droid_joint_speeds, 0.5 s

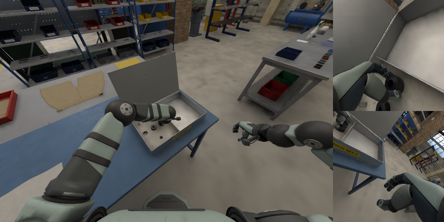R joints 164 91 32 135 75 16 -47, 401 -349 199, 1 0 -100, 100 -1 1, 31, tips 12 17 105, 20 61 105, 6 61 105, -8 34 55. L joints 99 -9 46 69 59 14 12, 591 31 52, 2 3 -100, -94 -34 -3, 38, tips 12 -12 104, 20 -62 105, 5 -64 105, -8 -36 47. Torso joints 804. Base. Head 0 49. Camera 133 -3 685, 66 0 -75, 0 -100 0

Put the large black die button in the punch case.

[0.00, 0.00, 0.00, 0.00, 0.00, 0.00, 0.00, 0.61, 0.000, 0.000, 0.000, 0.000, 0.000, 0.000, 0.000, 0.000, 0.000, 0.000, 0.000, 0.000, -0.04, 0.03, -0.01, -0.04, -0.07, -0.05, -0.05, 0.71, 0.003, 0.001, 0.001, 0.000, 0.000, 0.000, 0.000, 0.000, 0.000, 0.000, 0.000, 0.000, 0.000, 0.000, 0.000, 0.000, 0.00, 0.00]
